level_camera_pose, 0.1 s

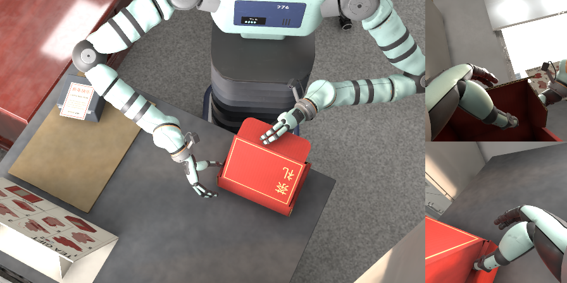R 11 1553 594, 88 48 -2, -22 36 -90, 71, tips 13 -2 104, 18 81 106, 4 80 106. L 144 1445 684, -80 49 -35, 16 73 66, 68, tips 13 0 105, 18 -80 105, 4 -81 105. Base. Camera 2420, 0 91 42, 100 0 0
R503888398588548498478536410071t500500500i500500500m500500500 L536861421420549465516573566068t500500500i500500500m500500500 B500500500

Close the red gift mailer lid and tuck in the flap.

R503889398588548497478536409070t499501501 L536861421420549465516573566070t500502500i500499500
